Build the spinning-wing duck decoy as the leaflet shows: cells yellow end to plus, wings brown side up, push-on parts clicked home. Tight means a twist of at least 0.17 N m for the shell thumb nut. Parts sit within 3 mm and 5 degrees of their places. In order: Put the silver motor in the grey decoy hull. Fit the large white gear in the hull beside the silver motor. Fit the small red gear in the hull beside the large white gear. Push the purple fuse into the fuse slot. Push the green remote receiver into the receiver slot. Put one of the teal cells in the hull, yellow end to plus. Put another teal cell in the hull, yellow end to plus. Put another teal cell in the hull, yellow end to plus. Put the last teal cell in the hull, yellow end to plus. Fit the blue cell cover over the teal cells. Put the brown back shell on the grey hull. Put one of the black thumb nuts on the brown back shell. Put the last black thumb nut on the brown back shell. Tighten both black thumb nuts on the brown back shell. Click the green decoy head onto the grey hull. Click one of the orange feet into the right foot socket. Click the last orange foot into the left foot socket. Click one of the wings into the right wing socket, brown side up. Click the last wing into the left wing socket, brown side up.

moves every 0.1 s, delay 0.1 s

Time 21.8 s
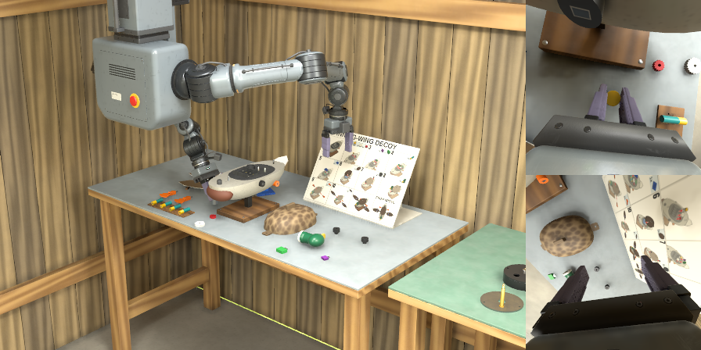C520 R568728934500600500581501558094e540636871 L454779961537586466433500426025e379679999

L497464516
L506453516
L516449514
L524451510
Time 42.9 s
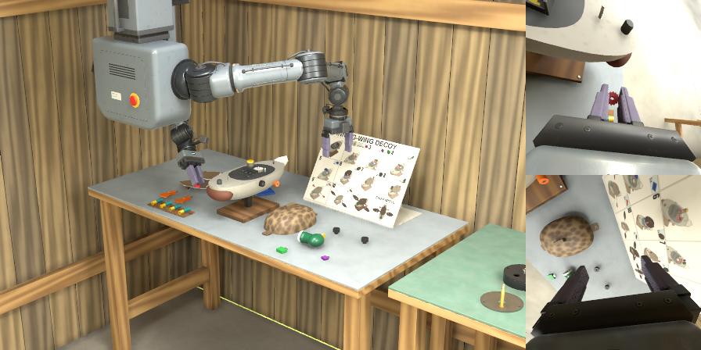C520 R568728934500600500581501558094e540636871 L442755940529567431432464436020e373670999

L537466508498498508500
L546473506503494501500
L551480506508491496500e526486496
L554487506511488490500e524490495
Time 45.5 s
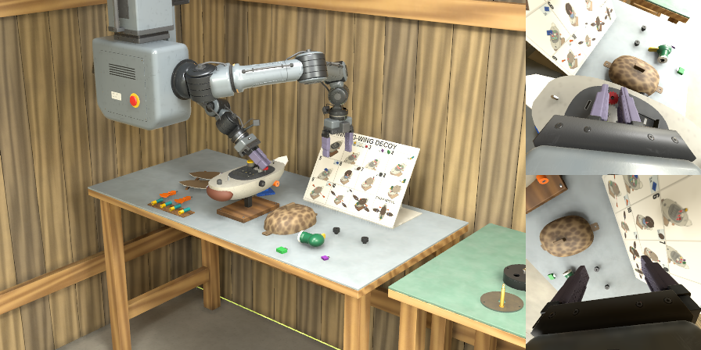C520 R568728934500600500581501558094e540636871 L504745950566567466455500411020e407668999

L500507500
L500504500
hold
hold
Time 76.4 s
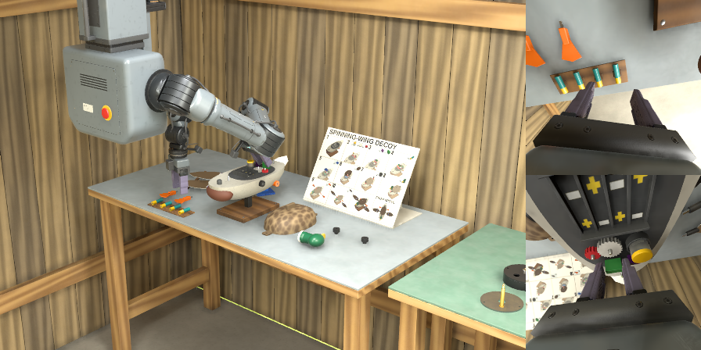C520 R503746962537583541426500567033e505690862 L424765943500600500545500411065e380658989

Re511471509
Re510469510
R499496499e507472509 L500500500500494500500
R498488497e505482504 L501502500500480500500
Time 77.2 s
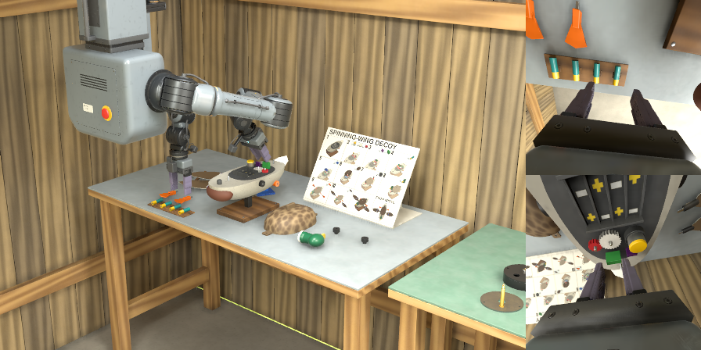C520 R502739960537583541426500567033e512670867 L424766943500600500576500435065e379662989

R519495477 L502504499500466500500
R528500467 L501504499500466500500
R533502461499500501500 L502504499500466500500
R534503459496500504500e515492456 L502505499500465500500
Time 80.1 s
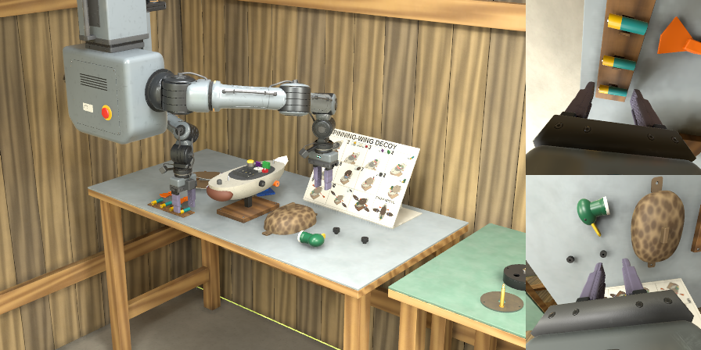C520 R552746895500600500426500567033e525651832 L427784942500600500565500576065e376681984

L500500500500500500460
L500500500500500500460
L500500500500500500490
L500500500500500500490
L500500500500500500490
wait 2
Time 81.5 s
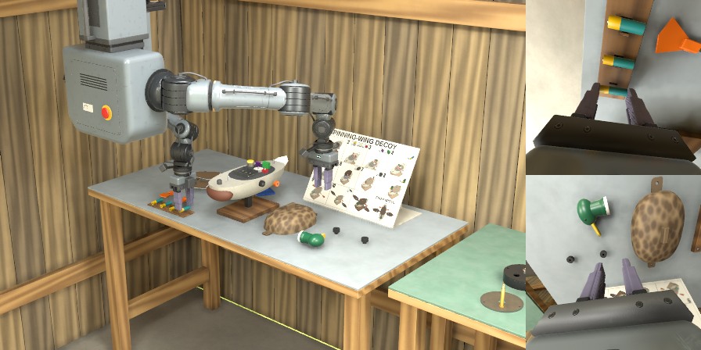C520 R552746895500600500426500567033e525651832 L427781942500600500566500575048e375680984

L502466500500518500500
L504461500500529500500e509470508
L507463500500533500500e516461506
L508467500500533501500e516461504
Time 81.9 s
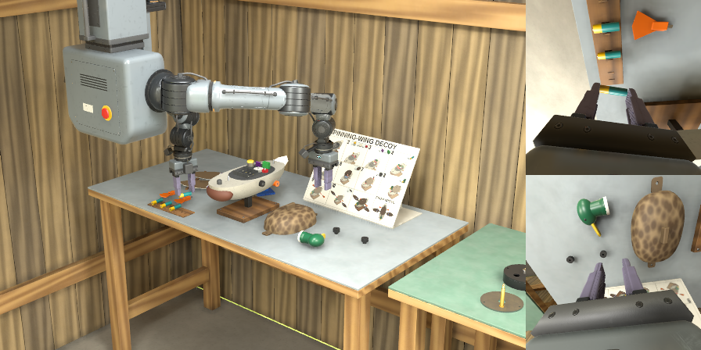C520 R552746895500600500426500567033e525651832 L428766942501600500587499549048e377670987

L509469500500533501500
L510471499500534500500e513467499
L512474500500534500500e515463497
L514476500500533500500
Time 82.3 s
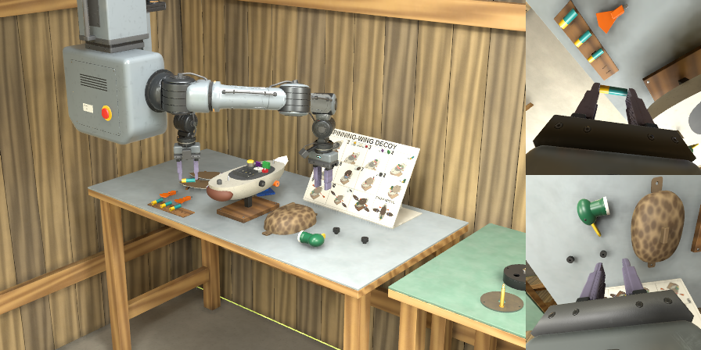C520 R552746895500600500426500568033e525651832 L433751942500600500600500492048e385650988

L516477500500533500500
L517479499500533500500
L519481499500533500500
L521483499500534500500
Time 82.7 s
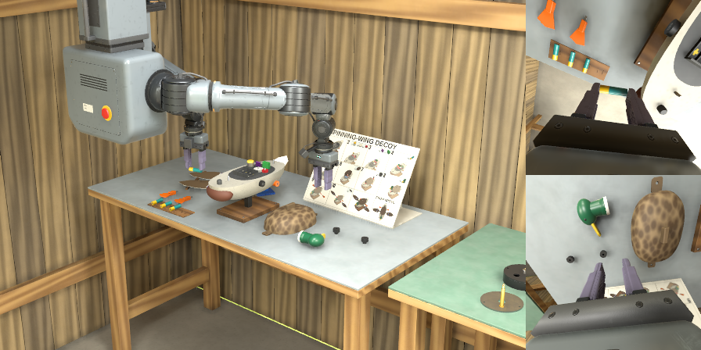C520 R552746895500600500426500567033e525651832 L441741942500600500583500444048e390642985

L522485500500533500500e514481490
L523487500500533500500
L525490500500534500500
L527492499500533500500
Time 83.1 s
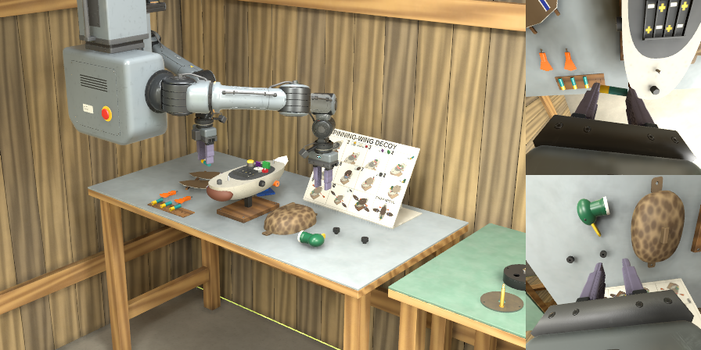C520 R552746895500600500426500567033e525652832 L451736942500600500544500410048e397635980

L527494499500533500500
L528496500500534500500
L529499500500534499500
L531500499500534499500
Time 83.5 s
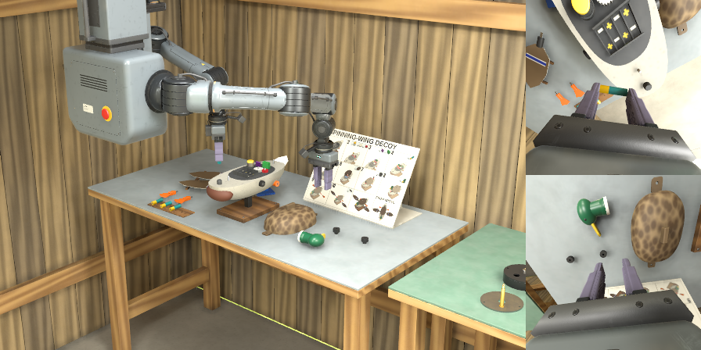C520 R552746895500600500426500568033e525652832 L464734942500600499494499400048e405631973

L533502499501534500500
L535505499501533500500
L538510499500532499500
L539513499500529499500
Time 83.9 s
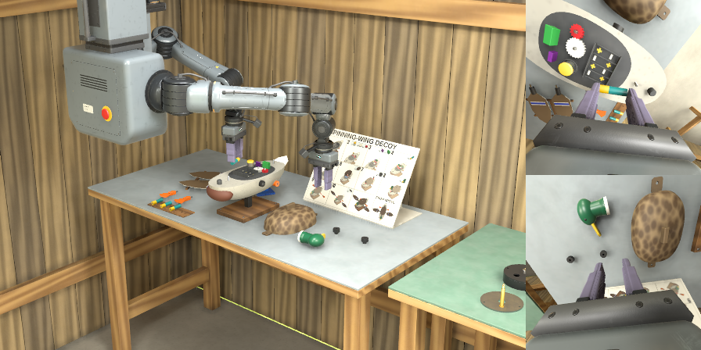C520 R552746895500600500426500568033e525652832 L477736941500600500451500413048e413631964

L532514499500518499500
L521512500e514516481
L510507501501501500500e507513491
hold
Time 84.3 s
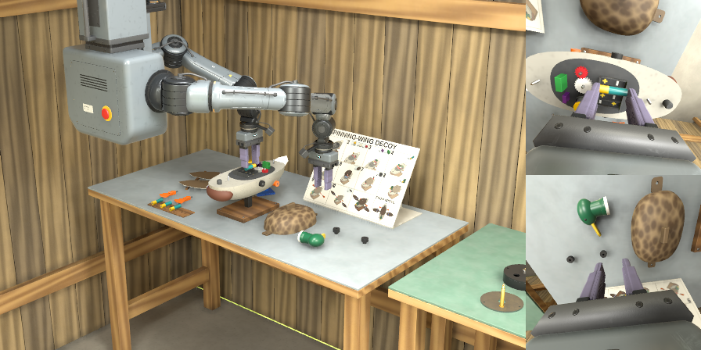C520 R552746895500600500426500567033e525652832 L489741941500600500433500426048e423637953

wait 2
L500500500
hold
L499501500499500500500
L498503500499500501500
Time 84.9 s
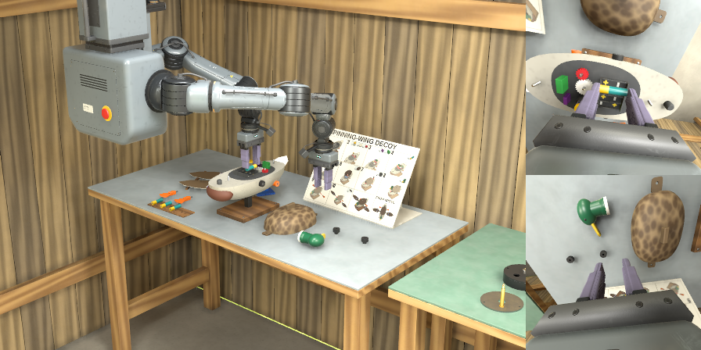C520 R552746895500600500426500567033e525652832 L490741941500600500433500426048e423638952

L498505500e500508502
L499504499e500509502
L500505500500501500500e500508501
L500507501
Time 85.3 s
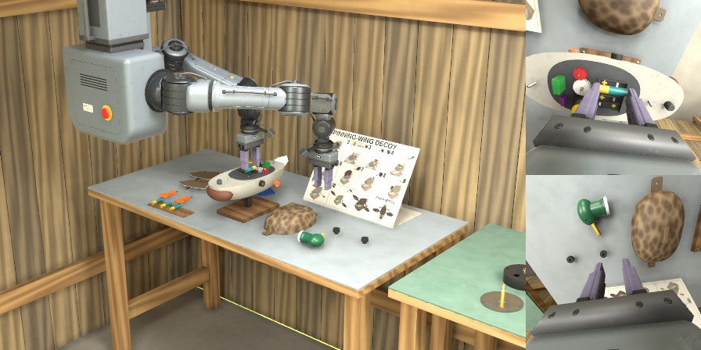C520 R552746895500600500426500568033e525651832 L489743941499600499433499426048e423641953

L499508499
L500507500
R500500500 L500506500
hold
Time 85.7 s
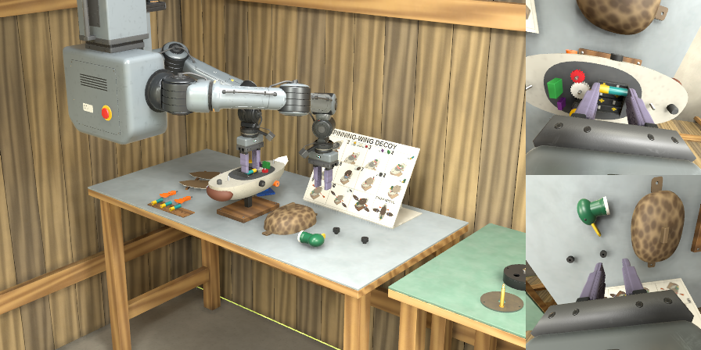C520 R552746895500600500426500568033e525651832 L489746941499600499432499426048e423643953

hold
hold
L500500500500500500510
L500500500500500500505
hold
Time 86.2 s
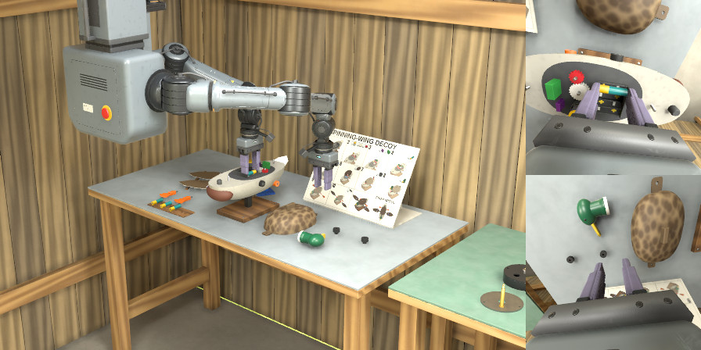C520 R552746895500600500426500567033e525651832 L489747941500600499432499426048e423644952

hold
L500495500
L500486500
L500480500
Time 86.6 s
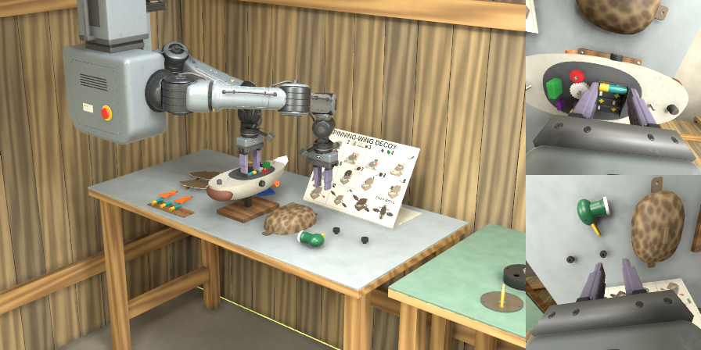C520 R552746895500600500426500568033e525651832 L489745941500600499432499426053e423643953

L500479500
L496481501
L487483502
L474490504
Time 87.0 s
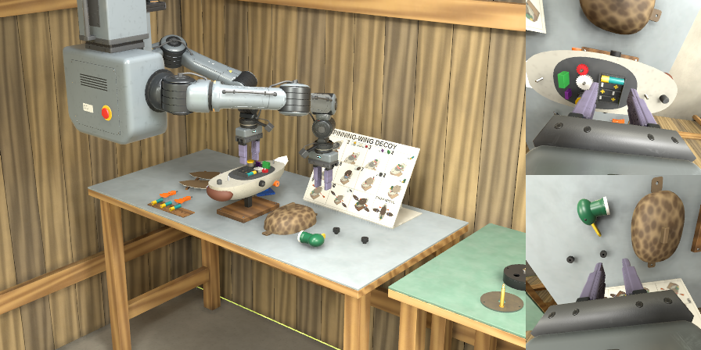C520 R552746895500600500426500568033e525651832 L486735941500600500432499426053e420636957

L461499506
L454506506500499500512
L452511506
L452515506
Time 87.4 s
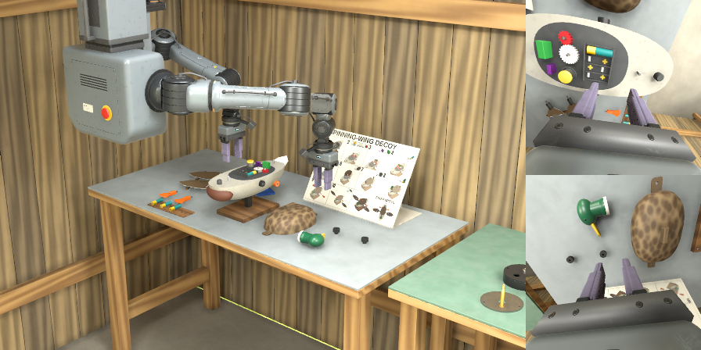C520 R552746895500600500426500567033e525651832 L470736944500600500433500426053e411633968

L453517506
L454519506500499501500
L455521506
L455523506499499500500
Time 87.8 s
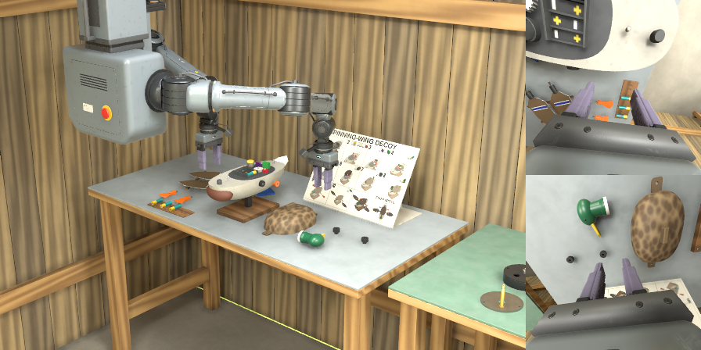C520 R552746895500600500426500567033e525651832 L447745947500600500434500425065e395637982

L456524505e474510516
L458527505
L461529505
Re500501500 L463533505500499500500e473531512
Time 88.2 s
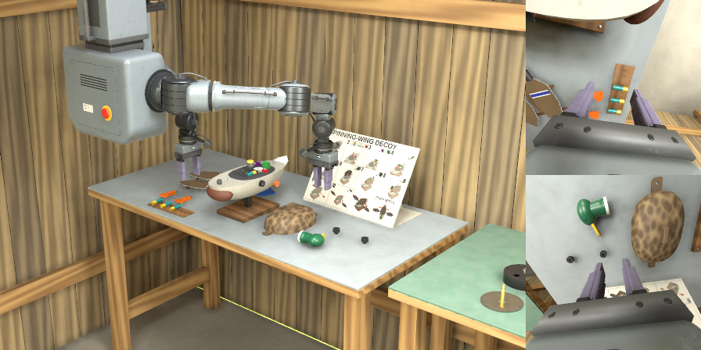C520 R552746895500600500426500568033e525651832 L430756949500600499434499425065e386641987

L467537505e473538509
L476535503e477537505
L488526502e486528501
L495517500
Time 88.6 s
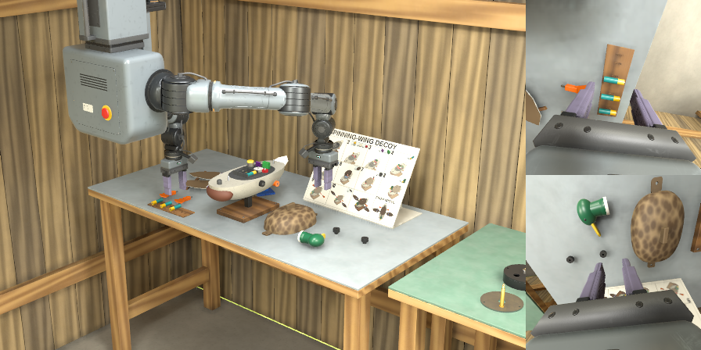C520 R552746895500600500426500568033e525651832 L418771950500600499435499424065e375655991

hold
hold
hold
L500500500
L500507500501500500500
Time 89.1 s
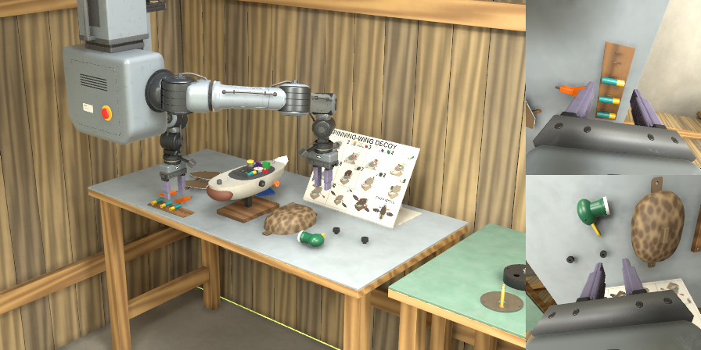C520 R552746895500600500426500568033e525651832 L417773950500600499435499424065e374659991

L500520500
L500525499
L500519500
L500511501
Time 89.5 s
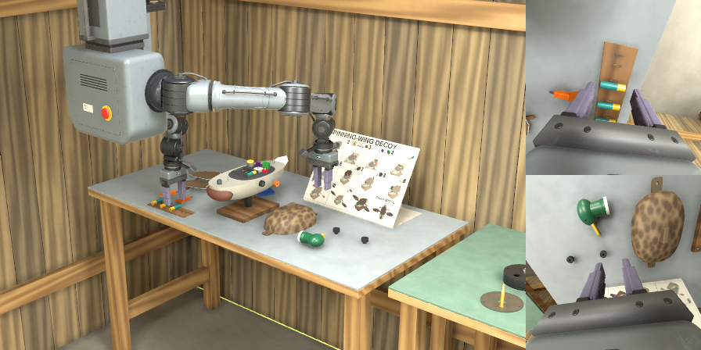C520 R552746895500600500426500568033e525651832 L417781950500600500435500424065e375665990

L500506500e498507499
L500503500e497507499
Le499503499
hold
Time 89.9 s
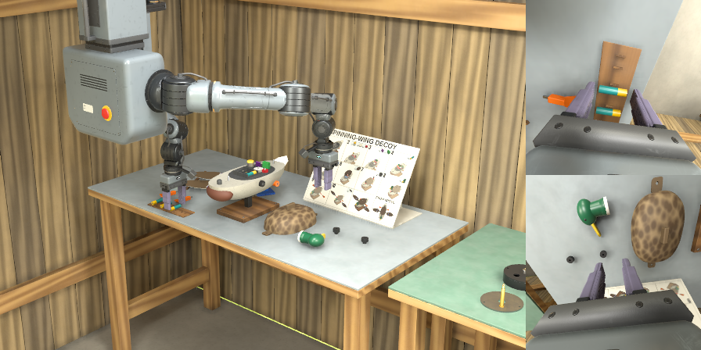C520 R552746895500600500426500567033e525651832 L417784950500600500435500424065e374667989

hold
L500500500500500500460
L500500500500500500460
L500500500500500500460
hold
L500500500500500500460
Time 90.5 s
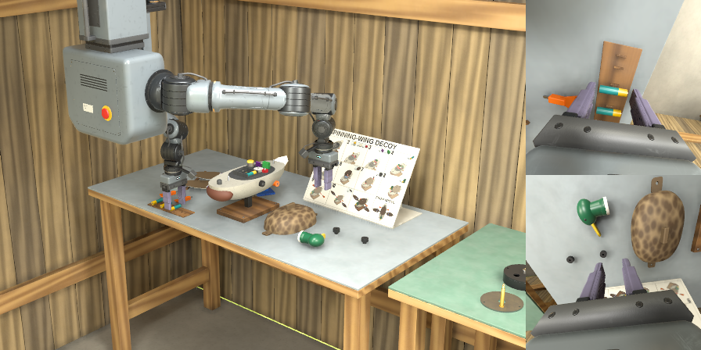C520 R552746895500600500426500568033e525651832 L417784950500600500435500424055e375667989

L500500500500500500490
L500500500500500500490
L500500500500500500490
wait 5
L500496500
L501491500
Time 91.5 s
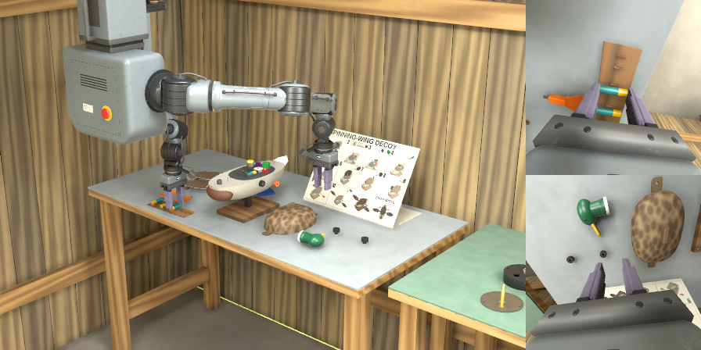C520 R552746895500600500426500567033e525651832 L417784950500600500435500424048e375667989

L505483500
L511474499
L522466498
L531460497500501501500
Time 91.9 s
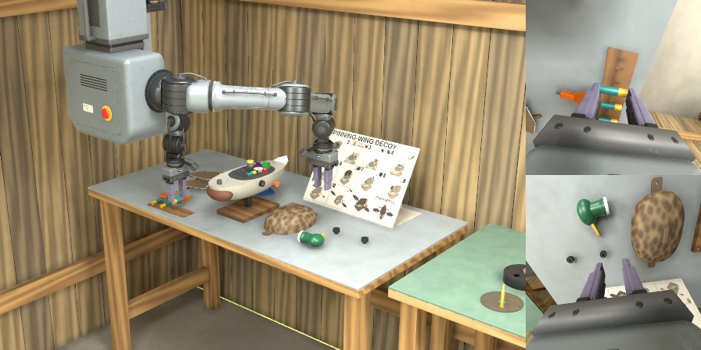C520 R552746895500600500426500567033e525651832 L422772950500600500435500424048e377660990

L536459497
L538461497
L539463496
L540464496
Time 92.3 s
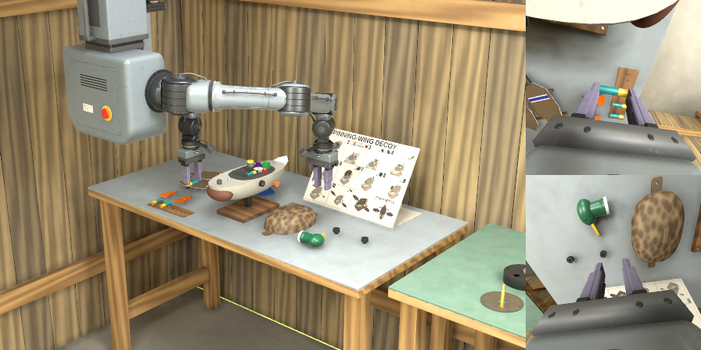C520 R552746895500600500426500568033e525651832 L437757949499600500434500425048e385653988

L542465496500501500500
L544466496
L545469496e530475478
L546472496e532471473
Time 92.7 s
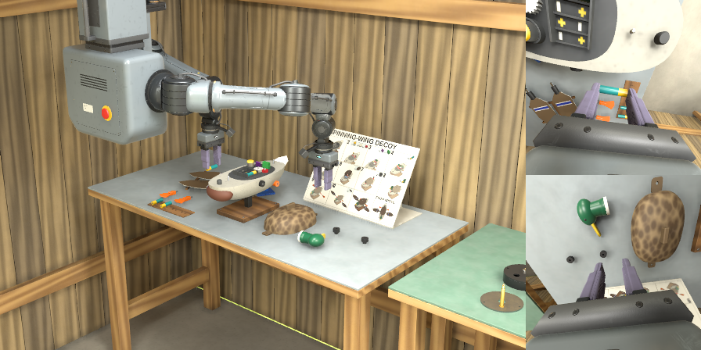C520 R552746895500600500426500567033e525652832 L458740947499600500434500425048e400641979

L548475496
L550482496
L547501496501501499500
L541517496
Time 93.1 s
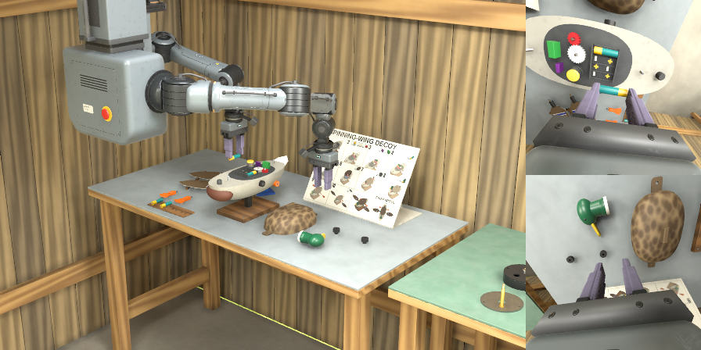C520 R552746895500600500426500568033e525652832 L480734945499600500433500426048e414637964

L525523497
L509522500
L501514501
L500505501500500500500
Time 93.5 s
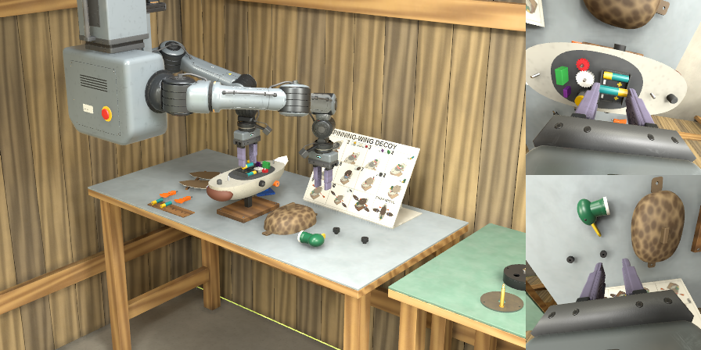C520 R552746895500600500426500567033e525652832 L486742944500600501433501426048e420643958

L500500501
hold
L499500500
L499501500499500500500
L498503500
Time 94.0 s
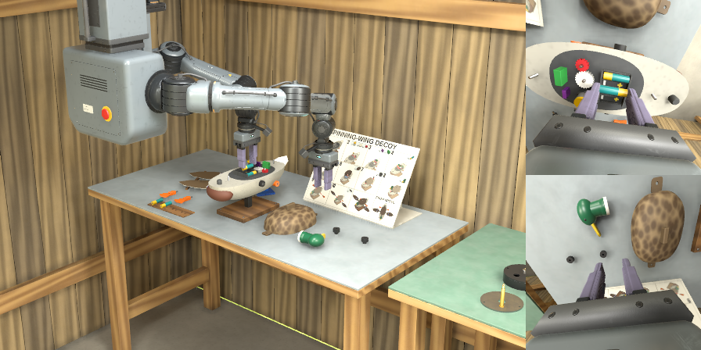C520 R552746895500600500426500567033e525652832 L486742944500600501433500426048e420643958

L499504500
L500504500
L500505499
L499507500
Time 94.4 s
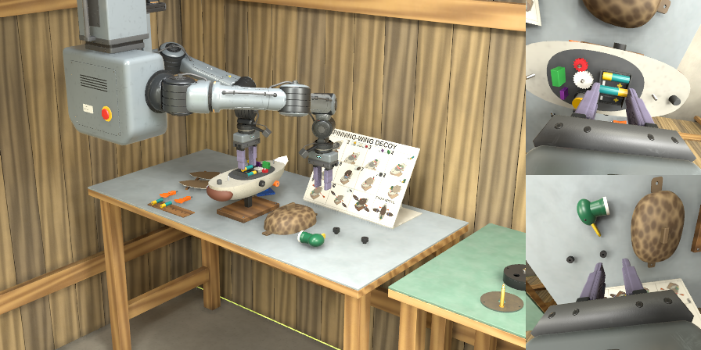C520 R552746895500600500426500567033e525652832 L486743944500600500433500426048e420644958

L500508500
L500507500
L500507500
hold
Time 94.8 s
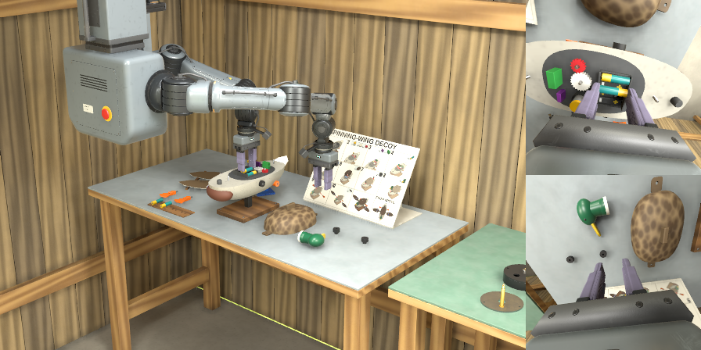C520 R552746895500600500426500568033e525652832 L486745944499600499433499426048e420646958

hold
hold
L500501500
L500497500
L500493500
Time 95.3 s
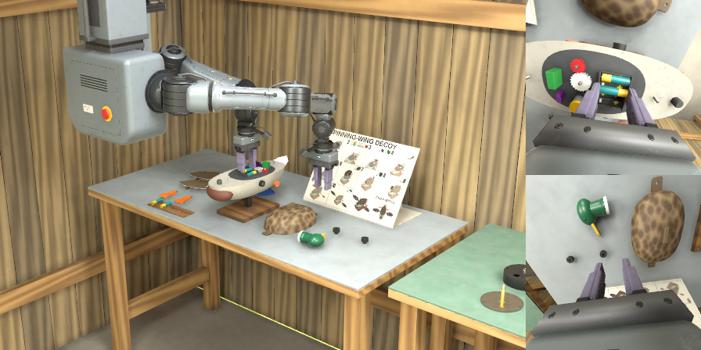C520 R552746895500600500426500568033e525652832 L486746944499600499433499426048e420646958

L501491501
L500494500
hold
hold
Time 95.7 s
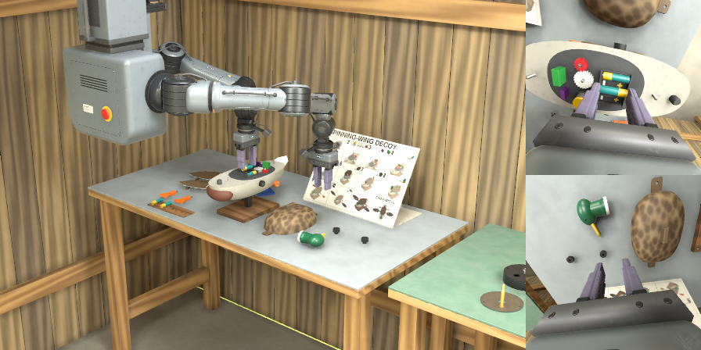C520 R552746895500600500426500567033e525652832 L486743944500600500433500426048e419644958

hold
L502500500
L502500500501499500500
L501501500
L501503501
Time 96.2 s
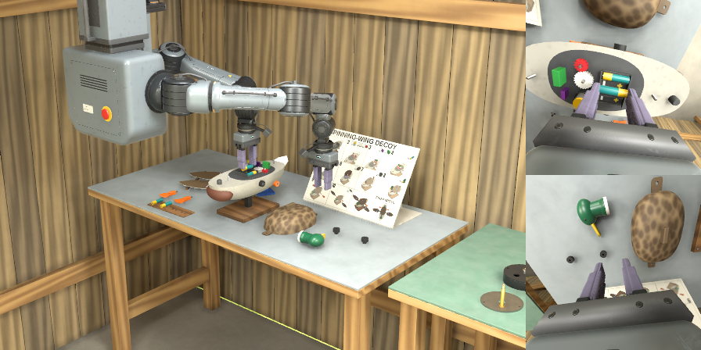C520 R552746895500600500426500568033e525652832 L486743944500600501433500425048e420644958

L500506501
L500507500
L500508500
L499511500
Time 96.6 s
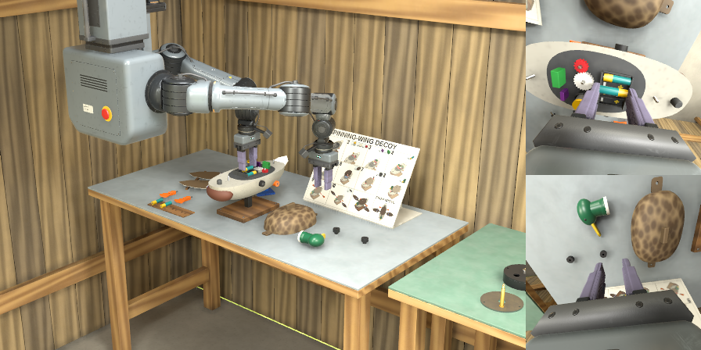C520 R552746895500600500426500567033e525652832 L487744944500600501434501425048e420645957

L499510500
hold
hold
L499502501
L499498501
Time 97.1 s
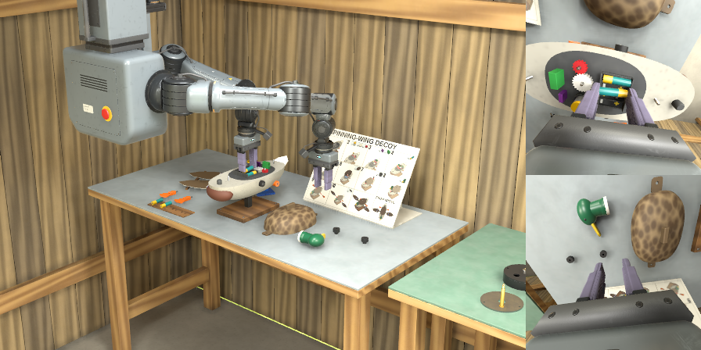C520 R552746895500600500426500567033e525652832 L487746944500600501434501425048e420646957

L499494501
L501492500
L501494500
hold
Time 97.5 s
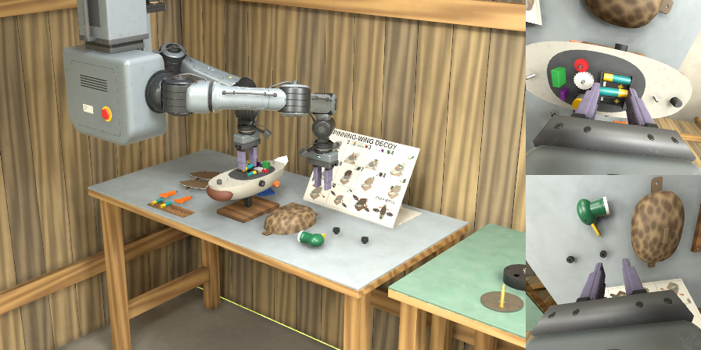C520 R552746895500600500426500567033e525652832 L487743944500600501434500425048e420644958

hold
hold
L499500499
L498500498499500500500
L499501498
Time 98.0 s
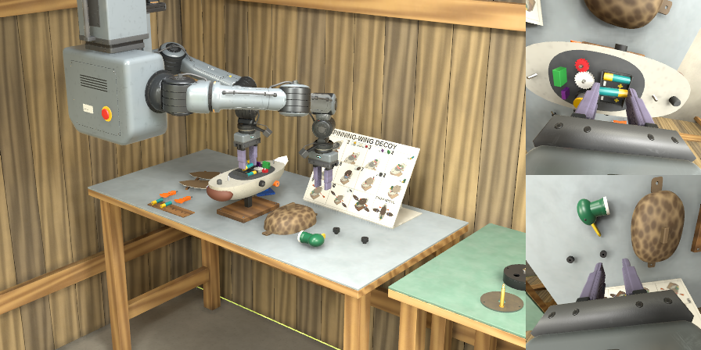C520 R552746895500600500426500568033e525652832 L486743944500600501434500425048e420644958

L500503499
L500506500
L500508500
L500508500
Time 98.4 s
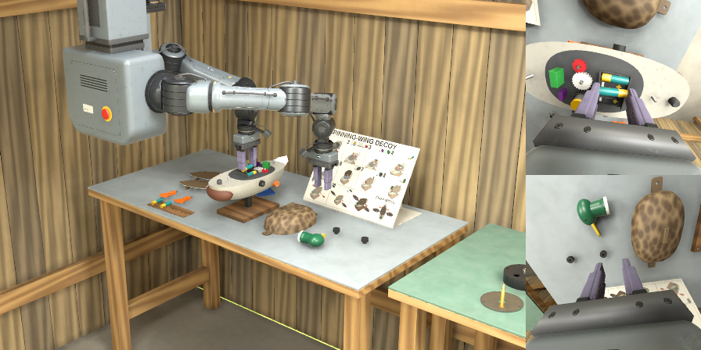C520 R552746895500600500426500568033e525652832 L486744944500600500434500425048e420645958

L500507500
L500506500
L500506500
hold
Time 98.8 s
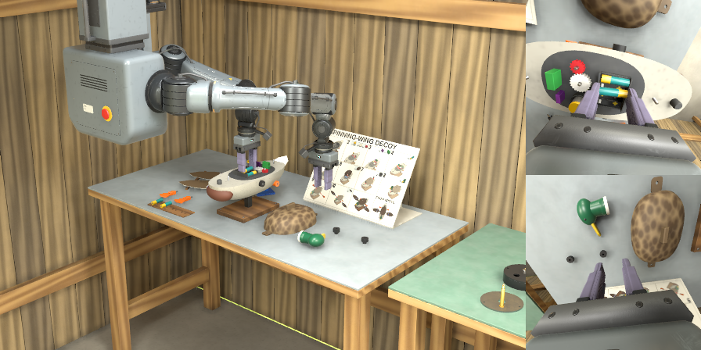C520 R552746895500600500426500567033e525652832 L486746944499600499434499425048e420646957

hold
L500502500
L500498500
L500494500
L500491501
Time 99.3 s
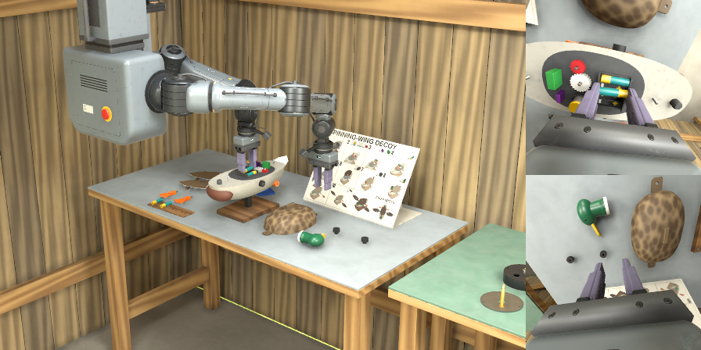C520 R552746895500600500426500567033e525652832 L486745944500600500433500425048e420646958

L500494501
hold
L500500499
hold
hold
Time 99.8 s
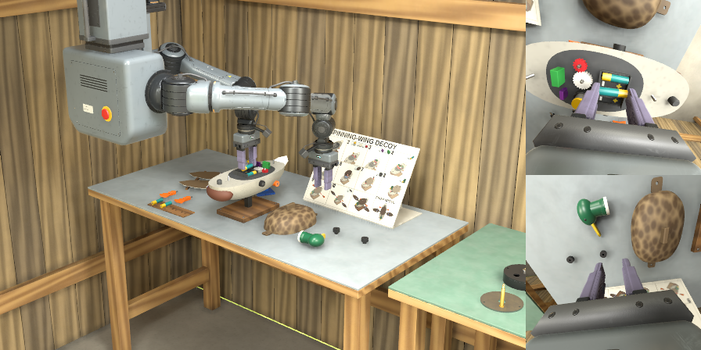C520 R552746895500600500426500568033e525652832 L486743944500600500434500425048e420644958

L500502500
L501504500
L501503500
hold
hold
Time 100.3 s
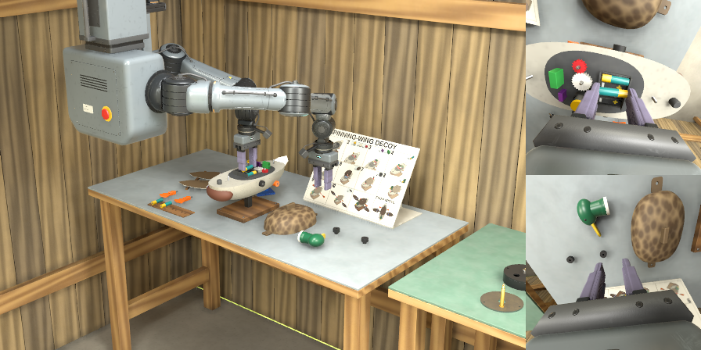C520 R552746895500600500426500568033e525652832 L486744944500600500434500425048e420645958

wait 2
L500501501
L500502501
L500503500
L500504500
L500504500
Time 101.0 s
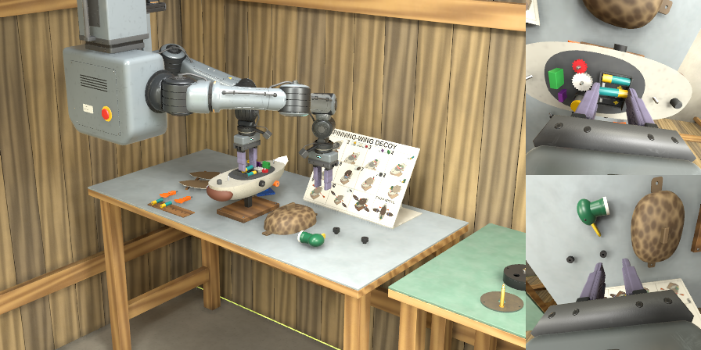C520 R552746895500600500426500567033e525652832 L486745944500600500434500425048e420646958

L500504500
L500504500
L500503500
hold
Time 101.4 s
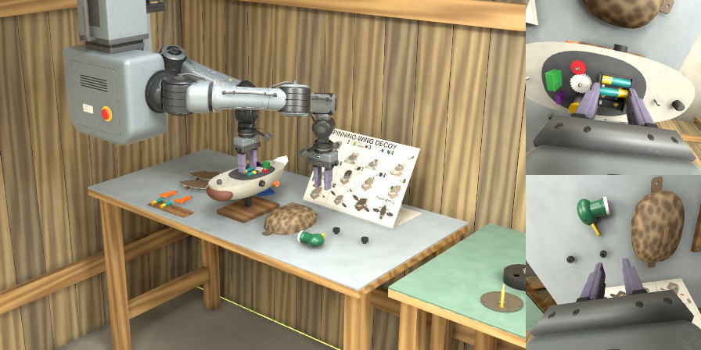C520 R552746895500600500426500567033e525652832 L486747944500600500434500425048e420647957

hold
L500501500500500500510
L500501500500500500505
hold
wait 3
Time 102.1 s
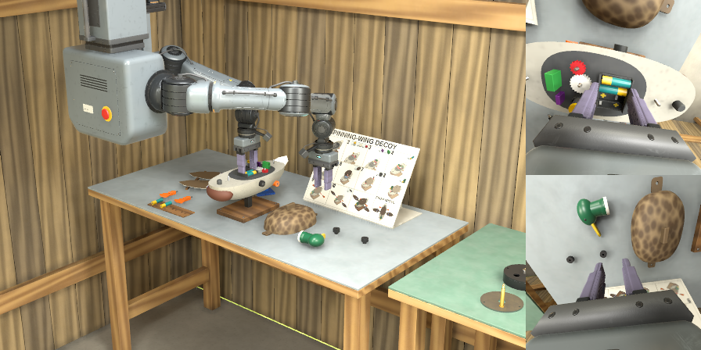C520 R552746895500600500426500567033e525652832 L486747944500600500434500425053e420647957

L499496499
L499487499
L500480500
L501478501
